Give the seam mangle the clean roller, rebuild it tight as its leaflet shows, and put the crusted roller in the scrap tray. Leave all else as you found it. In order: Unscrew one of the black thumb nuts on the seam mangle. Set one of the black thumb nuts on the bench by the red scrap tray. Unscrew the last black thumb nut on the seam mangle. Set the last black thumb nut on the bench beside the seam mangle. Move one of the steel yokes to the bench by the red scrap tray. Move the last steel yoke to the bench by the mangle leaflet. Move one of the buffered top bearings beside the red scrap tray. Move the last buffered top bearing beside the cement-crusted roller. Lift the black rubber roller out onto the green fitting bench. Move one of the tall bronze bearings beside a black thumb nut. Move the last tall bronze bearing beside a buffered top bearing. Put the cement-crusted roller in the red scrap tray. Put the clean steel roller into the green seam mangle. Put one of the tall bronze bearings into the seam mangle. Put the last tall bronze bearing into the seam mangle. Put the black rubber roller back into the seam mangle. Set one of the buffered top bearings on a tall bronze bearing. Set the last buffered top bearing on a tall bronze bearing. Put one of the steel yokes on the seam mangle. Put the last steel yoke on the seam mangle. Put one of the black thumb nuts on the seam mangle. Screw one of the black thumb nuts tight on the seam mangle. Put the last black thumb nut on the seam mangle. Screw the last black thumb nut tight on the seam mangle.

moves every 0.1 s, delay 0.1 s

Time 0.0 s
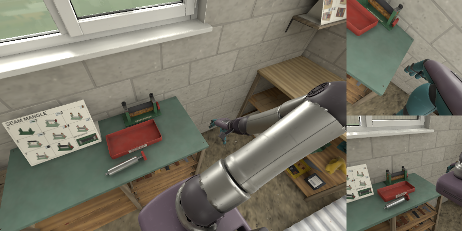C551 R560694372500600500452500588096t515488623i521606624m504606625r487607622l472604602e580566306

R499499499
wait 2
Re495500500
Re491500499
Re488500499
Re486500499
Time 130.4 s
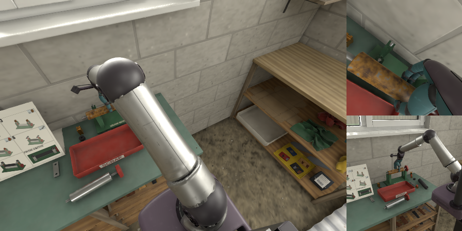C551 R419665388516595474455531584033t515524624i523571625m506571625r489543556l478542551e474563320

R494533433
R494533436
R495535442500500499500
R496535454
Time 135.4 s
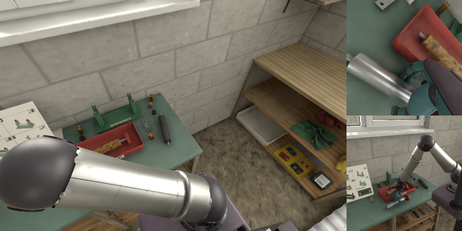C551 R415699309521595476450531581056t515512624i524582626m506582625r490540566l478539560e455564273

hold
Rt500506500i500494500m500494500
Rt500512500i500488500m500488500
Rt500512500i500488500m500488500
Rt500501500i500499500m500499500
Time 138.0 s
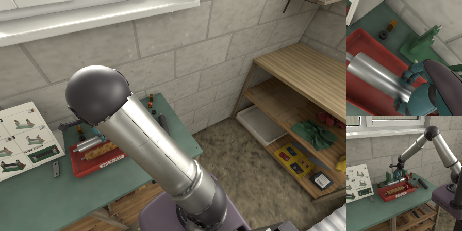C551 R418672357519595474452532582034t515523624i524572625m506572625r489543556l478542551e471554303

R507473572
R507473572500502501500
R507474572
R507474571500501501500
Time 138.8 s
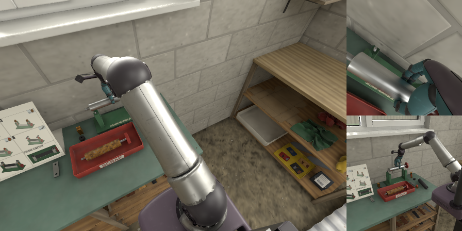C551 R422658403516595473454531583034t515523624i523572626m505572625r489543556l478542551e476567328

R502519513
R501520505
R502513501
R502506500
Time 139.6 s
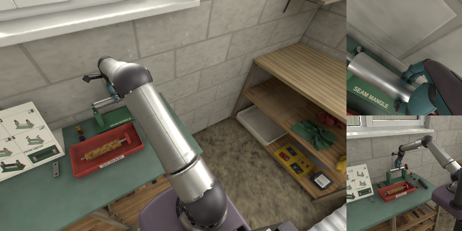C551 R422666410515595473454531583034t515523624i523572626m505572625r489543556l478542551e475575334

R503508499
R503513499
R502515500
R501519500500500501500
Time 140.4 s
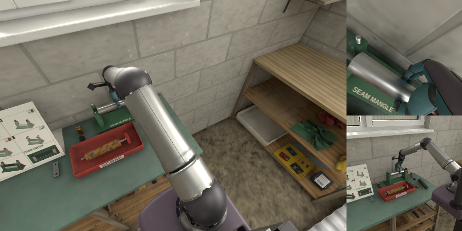C551 R422679410514595472454531583034t515523624i523572626m505572625r489543556l478542551e474579337

R501532500
R501524500
R501516499t502529490i499483495m500484494
R501508499
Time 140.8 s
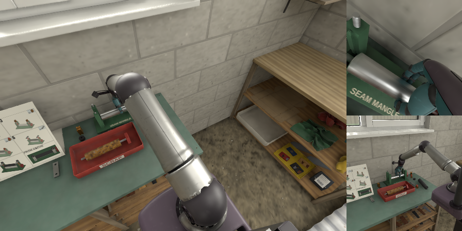C551 R423691410514595472454531583034t514524624i523572626m505572625r489543556l478542551e472586339

Rt502530490i499482495m500483494
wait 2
R501500499500499500500t500516496i499491498m500491497
Rt499500500i499500500m499500500
Rt500498500i500502500m500502500
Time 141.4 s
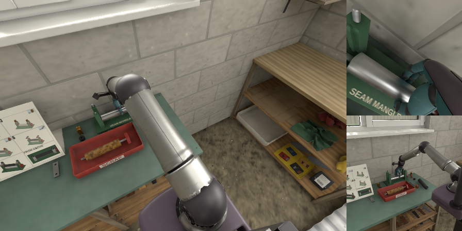C551 R422692410514595473454531583034t515523624i524572625m506572625r489543556l478542551e472587340

R502498499499499500500t500496500i500504500m500504500
R502490499t500490500i500509500m500509500r500499502l500499501
R502478499500500500500t500491500i500509500m500509500r501496504l501498505
R501465499t500494500i500504500m500504500r500499505l500499503
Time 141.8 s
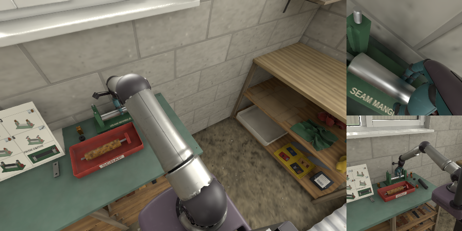C551 R422691410514595472453531583048t514516624i524579626m506579626r490543557l478541552e472587340

R501457499t501499500r500499503l501498505
R502453500r500500506l501499504
R503452501
R507452504
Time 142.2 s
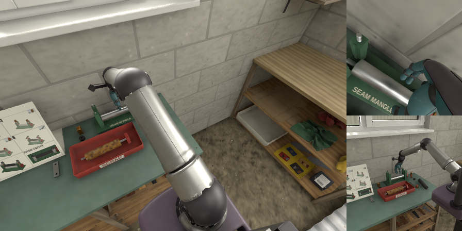C551 R422677410514595473454531583053t515513624i524581626m506581626r490541563l479539558e474580337

R511454508500498500500r500500502l500500502
R519461514505489498500
R527470520511478497500
R537482527516468495500
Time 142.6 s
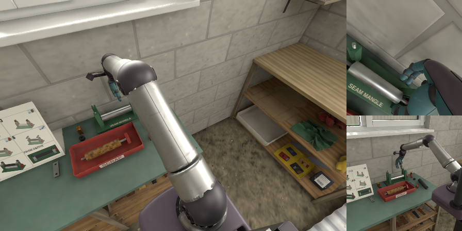C551 R426663414517596476448529581053t515513624i524581626m506581626r490540566l478539560e478574335

R546491534519463494500
R552497539520461495500
R555499540521460497500
R556501540521459500500
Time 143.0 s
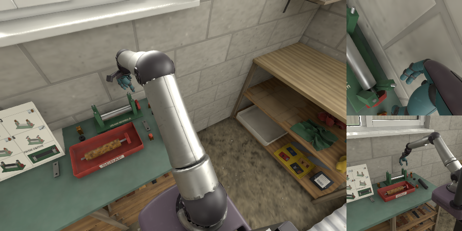C551 R441660427526596506420518557053t515513624i524581626m506581626r490540566l478539560e489569339

R555503539521460502500
R549509534520463503500
R541516528517469504500
R529527520512479503500
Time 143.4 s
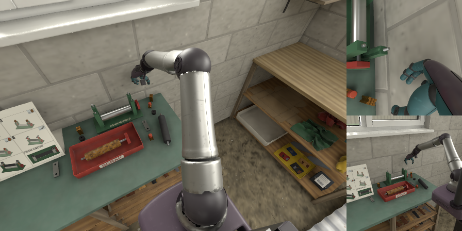C551 R458662440515591538402508519053t515513624i524581626m506581626r490540566l478539560e514572348

R519536514
R510543507
R504545503
R502540500
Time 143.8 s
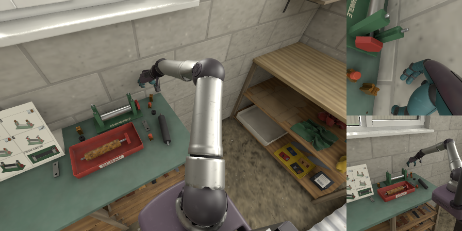C551 R464674446507588547400505506053t515513624i524581626m506581626r490540566l478539560e527584355

R501532499
R501520498
hold
R500502499
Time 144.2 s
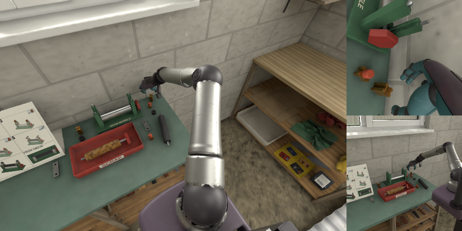C551 R464685446507588547400505506053t515513624i524581626m506581626r490540566l478539560e528592358

hold
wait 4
R499499498
hold
hold
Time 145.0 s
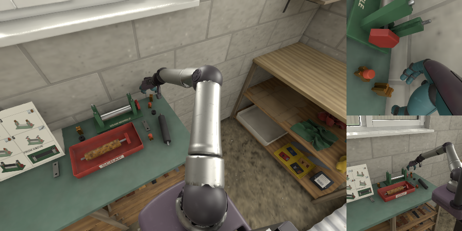C551 R464685446507588547400504506053t515513624i524581626m506581626r490540566l478539560e528592358

R500499499
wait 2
R500503499t500505500i500495500m501495500
R501506499500499500500
R501509499i500495500m500494500
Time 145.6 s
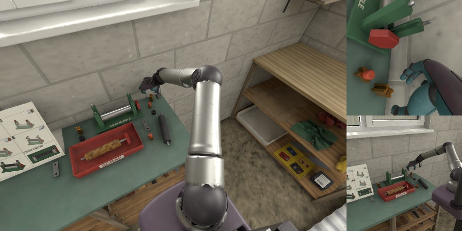C551 R464685446507588547400504506052t515514624i524580626m506580626r490540566l478539560e528592358

R501510499t500504500i500494500m500494500
R500510499500499500500t500504500
R500510499
R500513498i500498499m500498499
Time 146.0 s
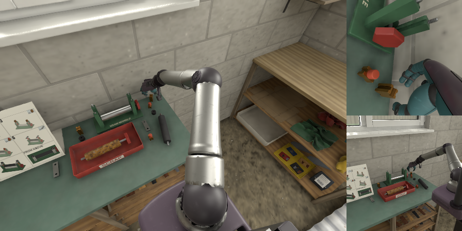C551 R464688446506588547400504505038t515519624i524572626m506572626r490540566l478539560e528595359

R501517498t500511498i500494499m500494498r500500498l501500498
R501517499t500503500i500498500m500498500r500499500l501500500
R501514499t500510498i500496499m500496499r500500498l500500498
R500509499t500496501i500504500m500504501r500500501l500500501
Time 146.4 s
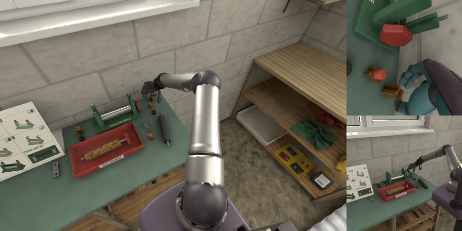C551 R464694445506588546400505505026t515527623i524568625m506568624r490540565l479539559e529599360

hold
Ri500504501
hold
hold
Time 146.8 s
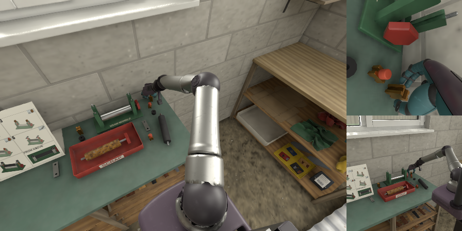C551 R464696445506588547400505505033t515523624i524572625m506571625r490540566l479539560e529601360

Rt500511500i500489500m500489500
Rt500504500i500498500m500498500
Rt500510498i500496499m500496499r500500498l500500498
Rt500504500i500494500m500495500r499500500l501500500
Rt500503500i500495500m500495500r500500501l501500500
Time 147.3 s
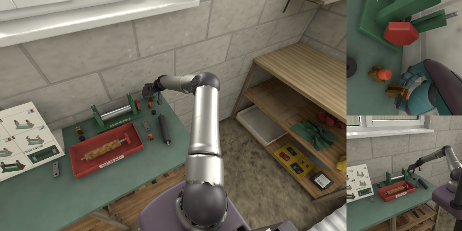C551 R464696445506588547400505505022t515530624i524567625m507567625r490540566l479539559e529601360

Rt500496501i500496500m500495500r500500501l500500501
Rt500505498i499499499m500499499
Rt501513496i499496498m499496498r500500497l500500498
Rt502520494i499494498m499494497
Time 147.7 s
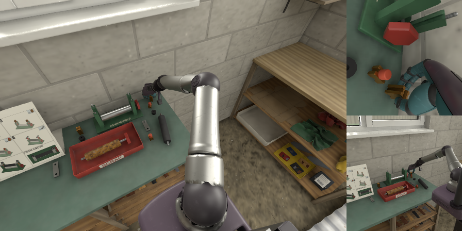C551 R464696445506588547400505505018t515529624i524562625m507562625r490540566l479539560e529601360

Ri499493498r500500497l501500497
Ri499491498m500492497r500500497l501501497
R500498499i499490497r500500497
R500493499t501516494r500500497l501500498
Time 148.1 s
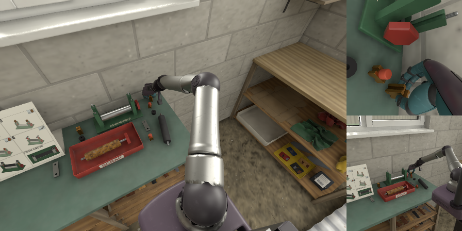C551 R464696445506588547400505505015t516533624i524563625m506563625r490540563l479539556e529601360

R500484499r500500497l500500498
R499471498
R497461495i498491497r500501497l500500498
R492454489500496500500
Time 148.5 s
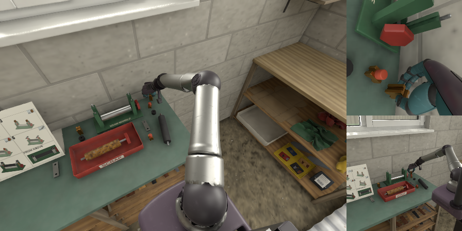C551 R464692445506588547400505505015t516533624i524563625m507563625r490540559l479540554e529598359

R485451482500490500500l500501498
R478450475500485500500
R471450467500480500500r499501499e500472488
R467451462500478500500
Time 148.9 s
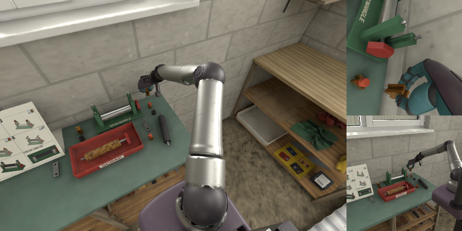C551 R459677441502588547400505496015t516533624i523563625m507563625r490541557l478541552e529587356

R465451460500477500500
R465455460499477500500t500516495r500502499l500501499
R468462463499478500500
R473477469499482500500
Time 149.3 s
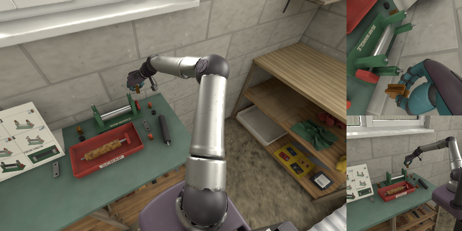C551 R447661428490588546405505471015t515533624i523563625m507563625r490542556l478541551e529579352

R481496478500488500500
R488511486
R495519493500497500500
R498517497
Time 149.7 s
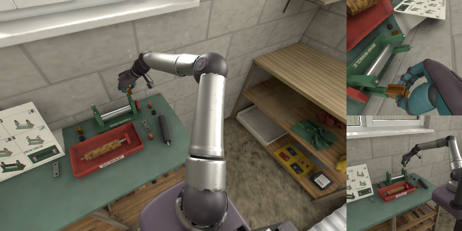C551 R439657420483588544411505455015t515533624i523563625m507563625r490543556l478542550e527578351

R500511499
hold
hold
hold
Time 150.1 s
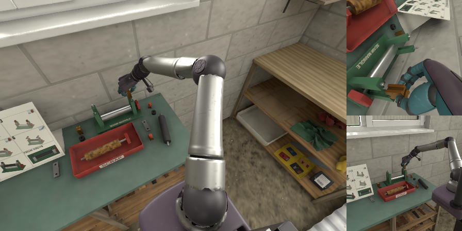C551 R439662419482588544411505454015t515533624i523563625m507563625r490543556l478542550e527580353

hold
R502500498499499502500
R503502498498498504500
R503504498
R502506499499499503500
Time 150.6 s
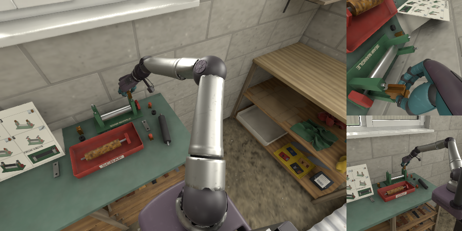C551 R439663419481588542412503453015t515533624i523563625m507563625r490543556l478542550e528582353

R501508498
R501510499
R501513499
R501518499
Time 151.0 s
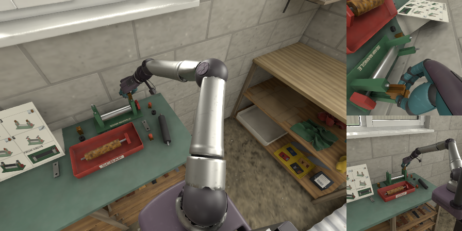C551 R439666419478588541412500453015t515533624i523563625m507563625r490543556l478542550e530584354

R501526498
R500532498
R500532499
R500529499
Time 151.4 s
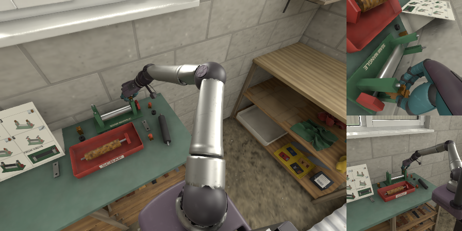C551 R439674419478588541412500453015t515533624i523563625m506563625r490543556l478542550e530589356

R501522499
R501516498
hold
hold
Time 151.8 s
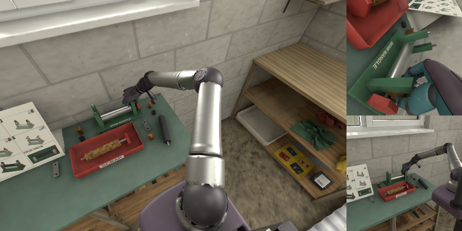C551 R439683419478588541412500452015t515533624i523563625m506563625r490543556l478542550e530595358

hold
hold
R500500499t501508498i500496499m500496498
R500500499500499500500t501500500i501500500m500499500
Rt500498500i500502500m500502500
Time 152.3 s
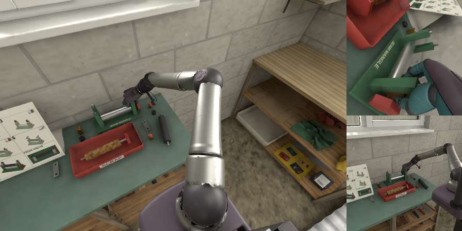C551 R439684419478588541412500453016t514532624i523563625m507563625r490543556l478542550e530595359

R501498499t500497500i499503500m500503500
R501490499i499502500
R501478499
R500465499500501500500t500498500
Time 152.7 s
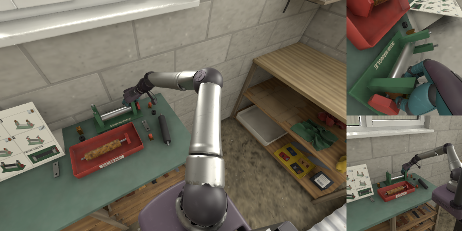C551 R439682419478588541412500452021t514530624i523566625m507566625r490543556l478542550e530595359

R500456499r500499502l500499501
R498453498t501498500i501500500r500498506l501498505
R494453496r500498504l501497505
R483459490r500498507l501499506
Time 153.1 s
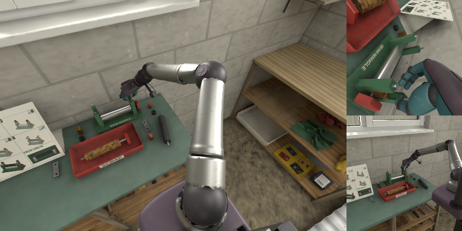C551 R439668418478588541412500453023t515528624i523566625m507566625r490542559l478540553e530587356

R470468483i500501500
R455483474500499501500r500499505l500500503
R444497469r500500502
R439507465l500500501
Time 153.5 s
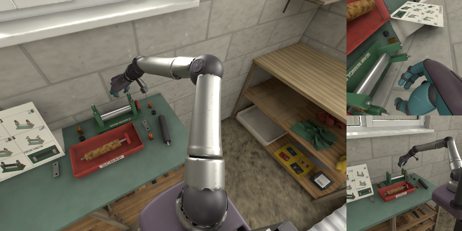C551 R428659413478588541412500452024t515527624i524566625m507566625r490540565l478539558e525580353

R437510465500500501500
R437511464l501500501
R436512464500499501500
R436512464500499501500
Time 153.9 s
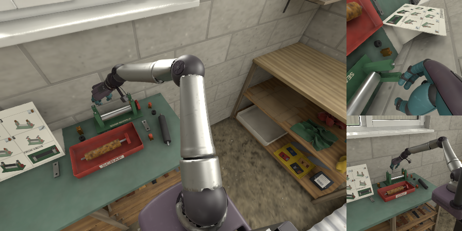C551 R407662401477588541412499452024t515527624i524567625m507566625r490540566l479539559e512580352

R436512464
R437513464499500501500
R439513465500500502500
R447519469
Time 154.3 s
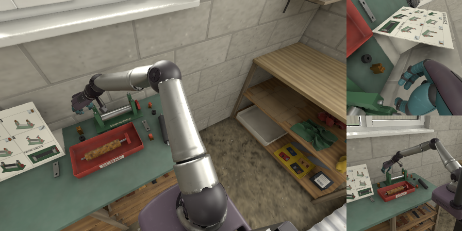C551 R385667389476589540413498451024t515527624i524567625m507566625r490540566l479539560e495583350

R457524475500499502500
R471531482500499501500
R482534489
R492533494
